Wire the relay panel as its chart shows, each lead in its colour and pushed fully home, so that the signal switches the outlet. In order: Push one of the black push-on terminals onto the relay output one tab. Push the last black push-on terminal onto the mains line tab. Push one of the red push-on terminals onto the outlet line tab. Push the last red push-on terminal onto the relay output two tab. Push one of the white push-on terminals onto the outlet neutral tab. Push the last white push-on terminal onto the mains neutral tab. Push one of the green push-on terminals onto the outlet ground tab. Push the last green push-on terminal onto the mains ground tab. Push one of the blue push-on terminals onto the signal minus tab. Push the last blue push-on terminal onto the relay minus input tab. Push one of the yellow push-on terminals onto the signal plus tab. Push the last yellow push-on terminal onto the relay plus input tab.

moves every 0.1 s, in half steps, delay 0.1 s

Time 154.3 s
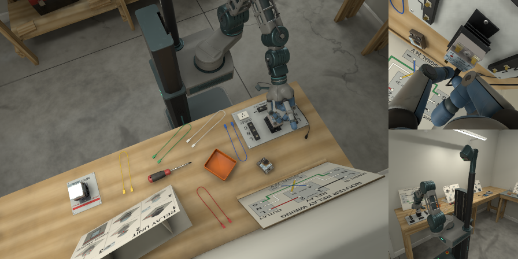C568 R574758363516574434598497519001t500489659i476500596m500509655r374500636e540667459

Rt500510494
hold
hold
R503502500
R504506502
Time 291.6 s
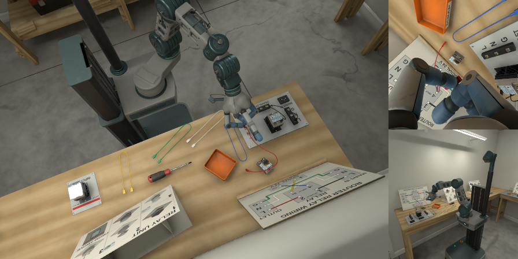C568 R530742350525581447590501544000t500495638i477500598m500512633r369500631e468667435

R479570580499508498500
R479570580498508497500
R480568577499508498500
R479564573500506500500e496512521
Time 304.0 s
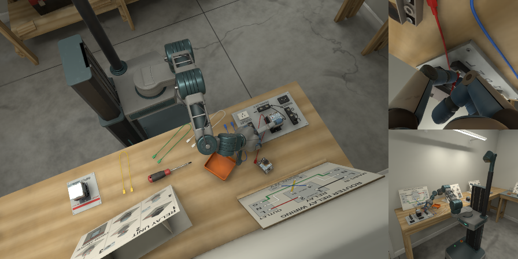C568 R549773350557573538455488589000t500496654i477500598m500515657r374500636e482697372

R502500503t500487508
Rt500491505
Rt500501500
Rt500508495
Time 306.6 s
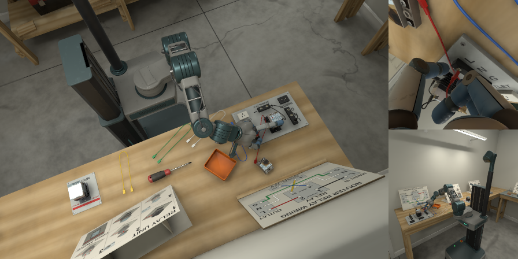C568 R549772351566574516482495598026t500477658i477500598m500522657r374500636e477689390

R498496504492540496500
R498496504494540499500
R498496504497540502500
R501496504497540502500
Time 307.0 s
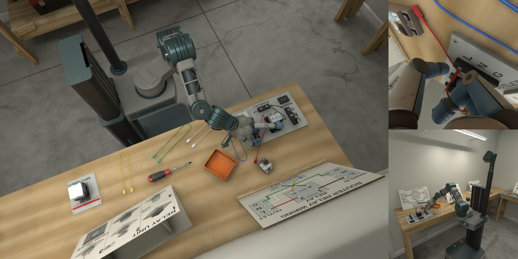C568 R548771351568573496508499600026t500477658i477500598m500522657r374500636e474684399

R502498506498542501500
R502498506498542501500
R501496504499540498500
R502496503499540498500
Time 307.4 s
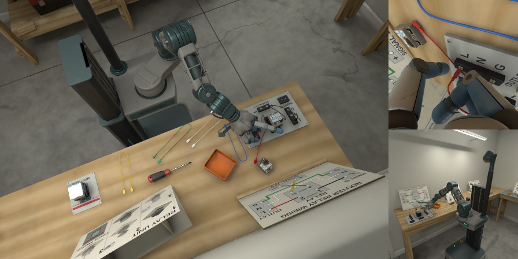C568 R548770351563573475537500593026t500477658i477500598m500522657r374500636e474679411

R504498505500542500500
R505500506500542503500
R504500505501542504500
R505500503500542503500
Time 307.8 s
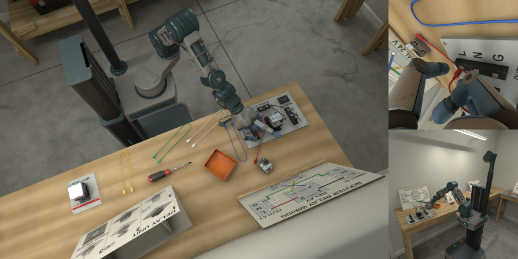C568 R548770352553573458562499578026t500477658i477500598m500522657r374500636e476677419

R505500503498542501500
R505500503498538501500
R505500503497534500500
R504502502496528498500
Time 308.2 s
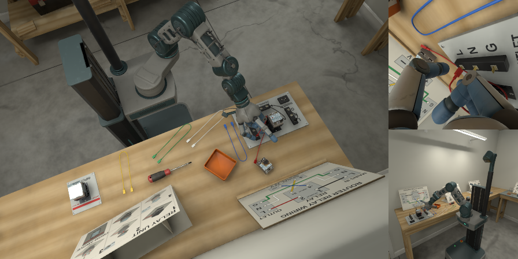C568 R548770352539573444582500557026t500477658i477500598m500522657r374500636e481677426

R502500503496518498500
hold
R500500500500504500500
hold
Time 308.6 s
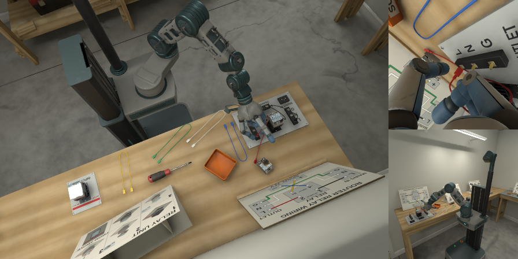C568 R549770352533572439588500547026t500477658i477500598m500522657r374500636e485678429

hold
hold
hold
hold
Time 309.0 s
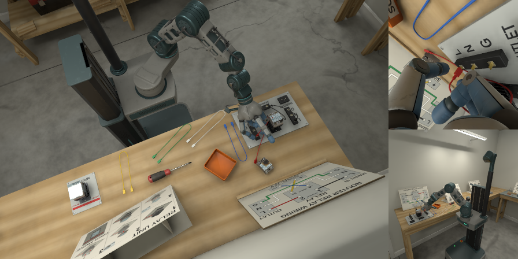C568 R549770352533572439588500547026t500477658i477500598m500522657r374500636e485678429

hold
hold
R503500500
R506502501498502501500
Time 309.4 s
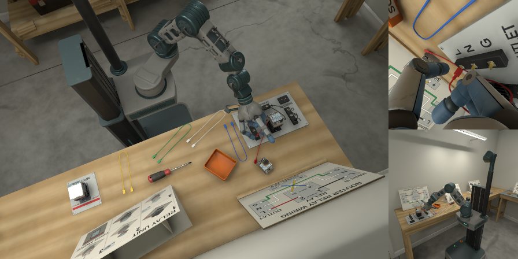C568 R549770352533572439588500547026t500477658i477500598m500522657r374500636e485678429

hold
hold
hold
hold
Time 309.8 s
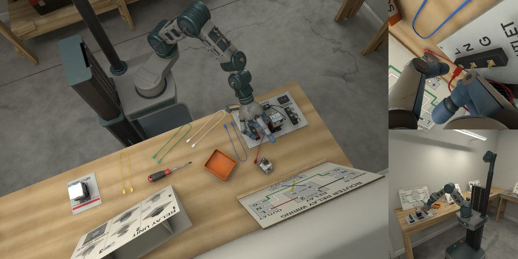C568 R549770352532572438589500546026t500477658i477500598m500522657r374500636e486679429

Rt500511500m500491498
hold
Rt500511499m500490498
Rm500490497
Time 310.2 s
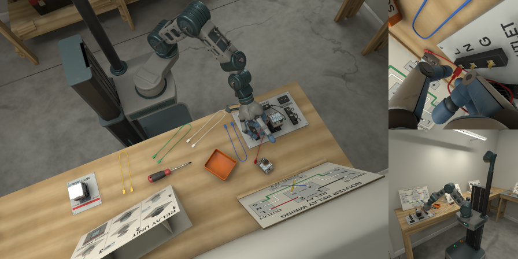C568 R549770352532572438589500546010t500487658i477500598m500515656r374500636e486679429

Rt500505499m500490496
Rt500506498m500489495
Rt500507498m500489495
Rt500509496
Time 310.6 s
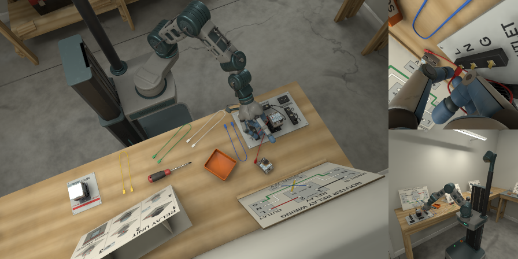C568 R549770352532572438589500546002t500489659i477500598m500510655r374500636e486679429

Rt500510495
Rt500510494m500491495
Rt500511493
hold
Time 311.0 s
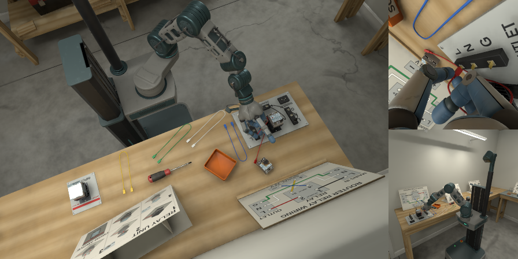C568 R549770352532572438589501546001t500490658i477500598m500510655r374500636e486679429

hold
hold
R501506502
R502512503
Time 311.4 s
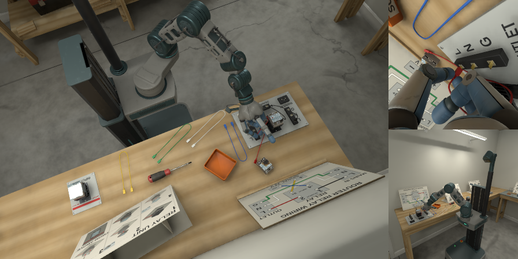C568 R549770352532572438589500546000t500491657i477500598m500510655r374500636e486679429

R502518503
R501526504
R501532504t500500501
R499536506t500499501
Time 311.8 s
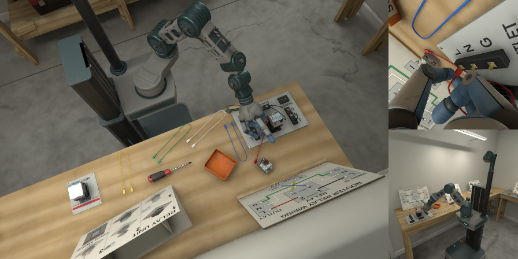C568 R550771352533570437589500546002t500490658i477500598m500511656r374500636e487680428

R498534504t500500501
R499514498t500506498
R496496501t500510495i500500501
R497486500t500514492
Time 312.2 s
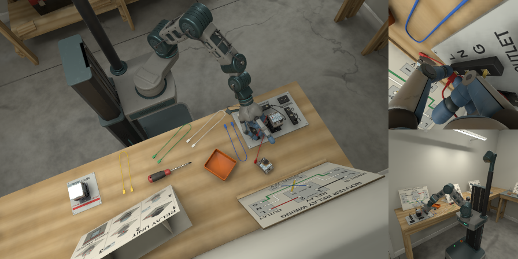C568 R550774352532571438588500547005t500486660i477500598m500510655r374500636e488681428

R497486500t500517490
R500488500t500519488
Rt500520487
Rt500519488
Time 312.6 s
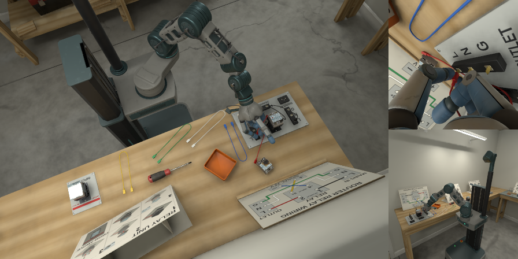C568 R549772352532572438589500546000t500496654i476500599m500510655r374500636e487680428

Rt500501500
Rt500496503
Rt500495503
Rt500496502
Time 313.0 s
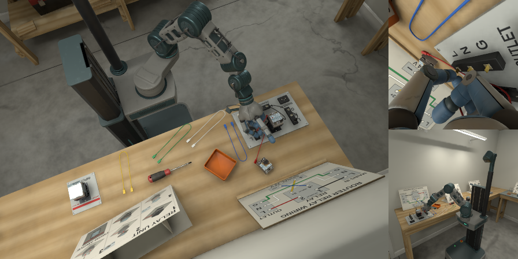C568 R549772352532572438589500546000t500494656i476500599m500509655r374500636e487680428

hold
hold
hold
hold
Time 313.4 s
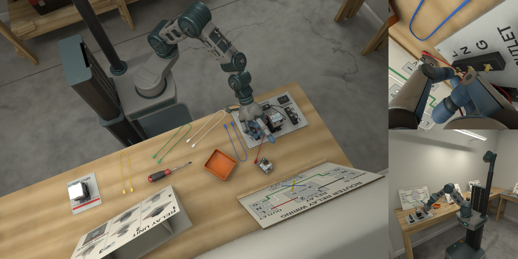C568 R549772352532572438589500546000t500490658i476500599m500505653r374500636e487680428

hold
Rt500491499m500510503
hold
Rt500489499m500510503
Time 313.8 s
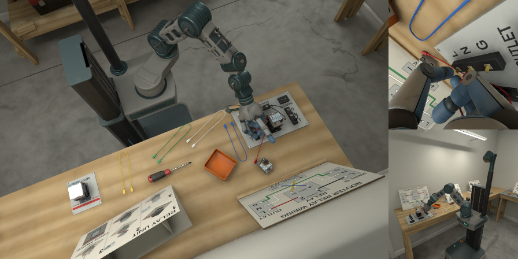C568 R549772352532572438589500546003t500486657i476500599m500508654r374500636e487680428

Rt500492501m500509503
hold
hold
hold
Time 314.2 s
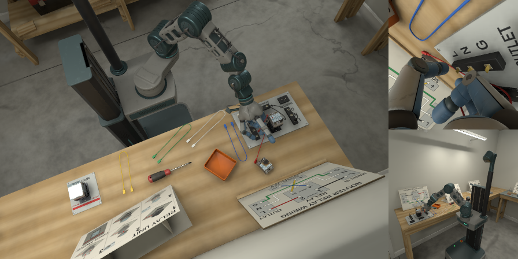C568 R549772352532572438589500546023t500476658i476500599m500518657r374500636e487680428

hold
Rm500501500
hold
hold
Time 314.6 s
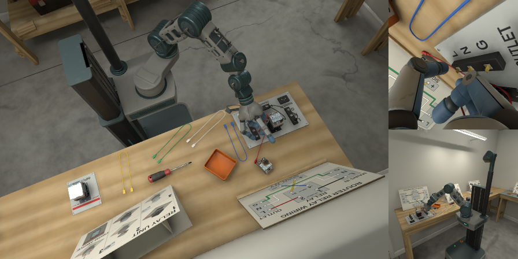C568 R549772352532572438589500546025t500476658i476500599m500520658r374500636e487680428

Rt500509501m500494500
hold
Rt500511500m500493500
Rt500509499m500492499
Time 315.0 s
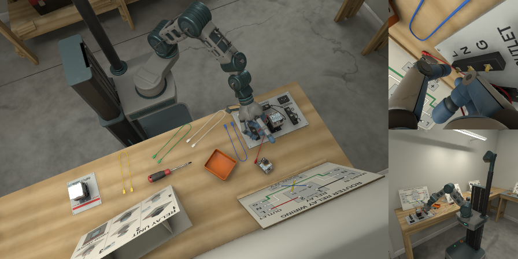C568 R549772352532572438589500546011t500485659i476500599m500514658r374500636e487680428

Rt500506499m500493499
hold
Rm500497499
hold
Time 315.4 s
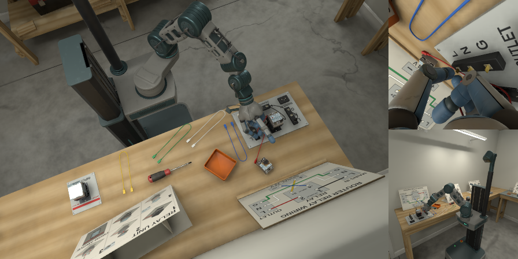C568 R549772352532572438589500546000t500490658i476500599m500508657r374500636e487680428

hold
R498496501
R498490501
R498480504e489494509
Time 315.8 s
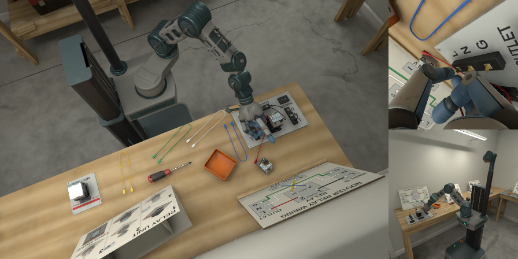C568 R549772353532572438589500546000t500490658i476500599m500508657r374500636e487680429

R496472508503500500500e482490512
R492464516507502502500e480482516
R489460524509502505500e479478519
R485462530513502507500
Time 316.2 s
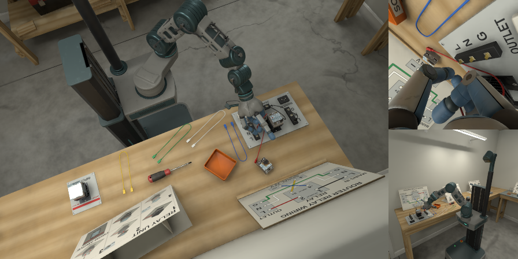C568 R548765355531574440589500546000t500490658i476500599m500508657r374500636e484677431

R483462536516504508500
R482468545516506508500
R484478554516506508500
R486488562517506509500
